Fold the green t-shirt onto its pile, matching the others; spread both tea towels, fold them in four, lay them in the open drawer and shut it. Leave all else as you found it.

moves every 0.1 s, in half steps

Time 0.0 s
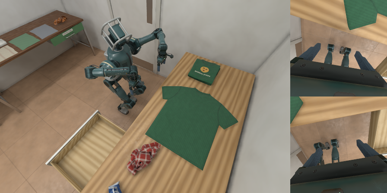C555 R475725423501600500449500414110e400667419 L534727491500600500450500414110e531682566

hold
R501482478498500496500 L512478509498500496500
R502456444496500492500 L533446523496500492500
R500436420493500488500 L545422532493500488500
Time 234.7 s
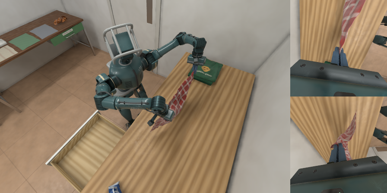C555 R527680331528595512418517554003e441647343 L586680421507597479418518554002e573658500

hold
hold
hold
hold
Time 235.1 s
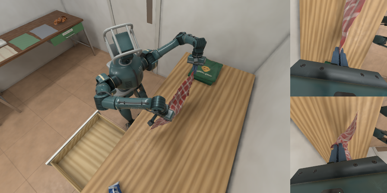C555 R527680331528595512418517554003e441647343 L586680421507597479418518554002e573658500

hold
hold
hold
hold
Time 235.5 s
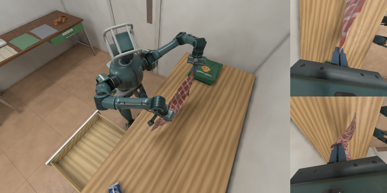C555 R527680331528595512418517554003e441647343 L586680421507597479418518554002e573658500

hold
hold
hold
hold
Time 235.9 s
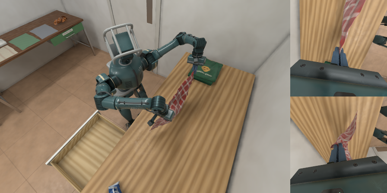C555 R527680331528595512418517554003e441647343 L586680421507597479418518554002e573658500

hold
hold
hold
hold
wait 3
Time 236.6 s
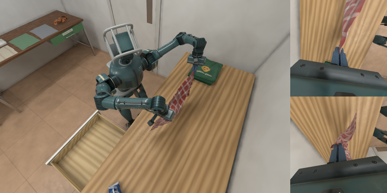C555 R527680331528595512418517554003e441647343 L586680421507597479418518554002e573658500

R498500498 L500500496 B500500501
R494500494500502500500 L500500492500502500500 B499500503
R490500490500504500500 L499500484500504500500 B498501506
R485500487500504500500e488494501 L497500478500504500500 B497501509
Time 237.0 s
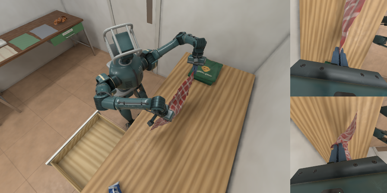C555 R527680331528595512418517555003e441647343 L586680421507597479418518554002e573657500

R483500483500504500500 L497500474500504500500 B497501512
R479498479500506500500 L497500468500506500500 B496500515
R477498475500506500500 L496498460500508498500 B495501517
R473500473500508500500 L496498456500508498500 B495501519
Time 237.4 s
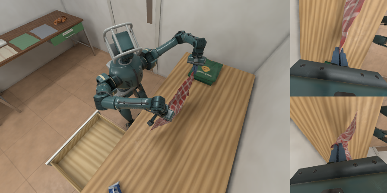C555 R527680331528595512418518555003e441646343 L586680421507598479418518555002e570655501

R471500471500508500500 L496498454500508500500 B495501520
R471500467500508500500 L496500448500508500500 B494501522
R468500465500510502500 L496500446500508500500 B493501522
R464500466500510502500 L494500446498510500500e498482456 B493502524
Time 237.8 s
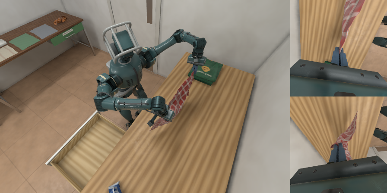C555 R527680331528595512418517555003e441647342 L586680421507598480418517554002e567652501

R464500466500510500500 L496500446498510500500 B493502524
R466500465500510500500 L496498444500510498500 B494501524
R466500465500510500500e470498493 L496500444500510500500 B494501524
R466500465500508500500 L494498444500510500500 B494501523
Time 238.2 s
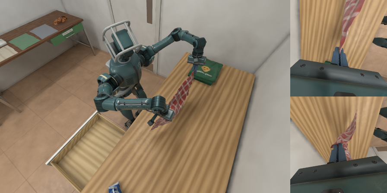C555 R527680331528595512418517555003e441648341 L586680421507598479418518555002e562649501

R469498467500508500500 L496500448500508500500 B493501523
R473498471500508500500 L496500452498508498500 B494501521
R473500471500508500500 L496500456498508498500 B495501519
R475500473500506500500 L496500460500508500500 B495501517
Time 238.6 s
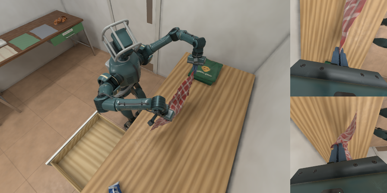C555 R527680331528595512418517555003e441648341 L586680421507597479418518554002e558648501

R479500477500506500500 L499500466 B495501515
R481500483 L497498472500504500500 B496501513
R485500487498504500500 L497498478 B497501510
R492500490 L499500482500504500500 B498501508
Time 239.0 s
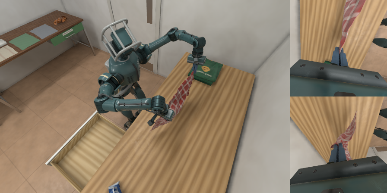C555 R527680332528595512418518554003e441649341 L586680422507598479418518554002e555648500

R496500492500502502500 L500500490 B499500505
L500500496e496494498
hold
hold
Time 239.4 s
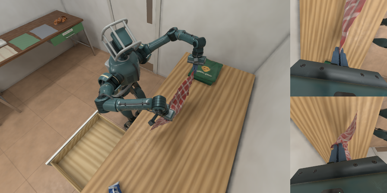C555 R527680331528595512418517554003e442649341 L586680421507598479418517554002e554647500

hold
hold
L500500500
hold
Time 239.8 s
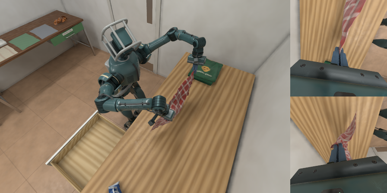C555 R527680332528595512418517554003e442649341 L586680421507598479418517554002e554647500

hold
hold
R500500498 L504500502
R502500496 L508500504
R504500496 L510500504
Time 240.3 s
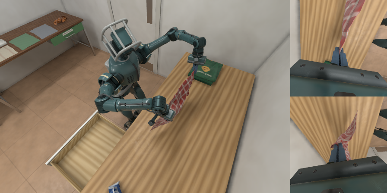C555 R527680331528595512418517554003e442649341 L587680422507598479418517554002e554648500

R504498496500500498500 L510500504498500498500
R502498496 L508500504
R502498496 L508500504
R502500496498500498500 L508498502
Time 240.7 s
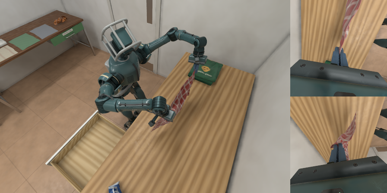C555 R528680330528595512418518554003e443649341 L589680423508597478418519554002e555648500

R504500496 L510500504
L508500504500502498500
R502500498 L508500504
R502500496 L510500504
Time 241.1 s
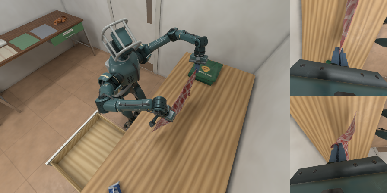C555 R529680330529595511418519554003e443650341 L591680423508597478418519554002e555648500

R502500496500502498500 L510500504498500500500
R502500496 L510500504
R502498496 L508498504
R504498496 L510498504500500498500
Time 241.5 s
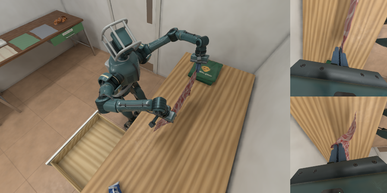C555 R529680329530595511419520555003e443650340 L593680424508597477418519554002e555649500

R504500498 L510500504
R502500496498500498500 L510500504
R502500496 L508500504
hold
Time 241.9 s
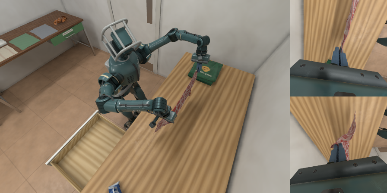C555 R530680328531594510419521554003e443650340 L594680425509597478418520554002e556649500

R500500500 L498500500
R498500500
hold
hold
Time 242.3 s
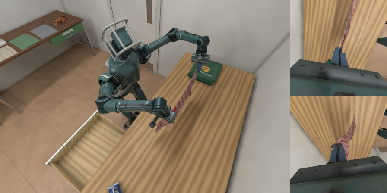C555 R530680328531594510419521554003e443650340 L594680424509597478418520554002e556649500

hold
hold
hold
hold
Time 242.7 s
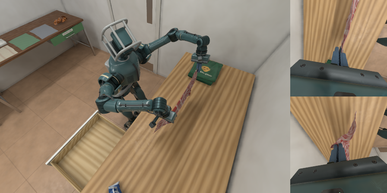C555 R530680328531594510419521554003e443650340 L594680424509597478418520554002e556649500

hold
hold
hold
hold
